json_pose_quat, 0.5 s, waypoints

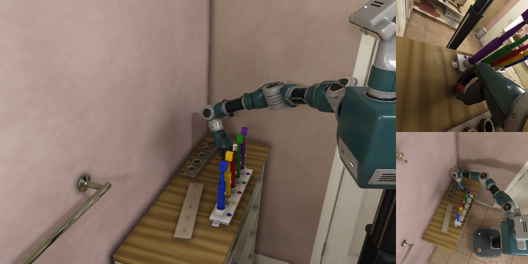R 391 -516 888, 0 0 -100, -58 82 0, 15, tips 15 31 124, 24 61 125, 6 60 126, -10 40 65, -21 39 59. Base. Camera 489 792 1703, 2 -89 -46, -100 -3 1
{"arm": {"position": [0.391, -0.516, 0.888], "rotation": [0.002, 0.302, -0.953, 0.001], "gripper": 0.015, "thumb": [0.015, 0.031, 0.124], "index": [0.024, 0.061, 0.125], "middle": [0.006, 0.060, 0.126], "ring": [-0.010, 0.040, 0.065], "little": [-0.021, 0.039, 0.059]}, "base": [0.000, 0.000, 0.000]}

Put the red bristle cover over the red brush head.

{"arm": {"position": [0.391, -0.508, 0.938], "rotation": [0.003, 0.250, -0.968, -0.001], "gripper": 0.000, "thumb": [0.018, 0.056, 0.115], "index": [0.022, 0.048, 0.120], "middle": [0.005, 0.047, 0.120], "ring": [-0.010, 0.040, 0.059], "little": [-0.020, 0.040, 0.055]}}
